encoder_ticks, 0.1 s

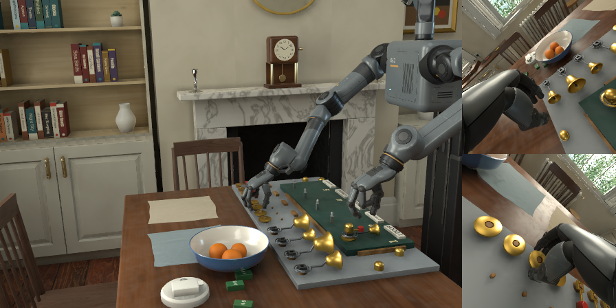R joints 52 15 -83 50 21 -40 79, 675 -23 37, 2 -1 -100, 100 4 2, 37, tips 17 21 124, 26 73 125, 6 75 125, -13 40 63. L joints -11 98 -30 111 39 -19 58, 477 476 184, 0 0 -100, -100 -3 0, 29, tips 16 -24 123, 26 -70 124, 6 -70 124, -13 -40 66. Torso joints 763. Base. Camera 1011 1602 654, -14 -96 -24, -99 15 -3
2641,2219,1103,2611,2287,1590,2943,37,17,21,124,26,73,125,6,75,125,-13,40,63,1924,3160,1705,3313,2494,1832,2711,29,16,-24,123,26,-70,124,6,-70,124,-13,-40,66,763,0,0,2048

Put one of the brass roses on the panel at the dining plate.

2641,2266,1120,2703,2279,1542,2945,22,18,30,122,25,67,124,6,70,124,-13,40,60,1920,3162,1708,3315,2490,1833,2716,29,16,-24,123,25,-70,124,6,-70,124,-13,-40,66,763,0,0,2048
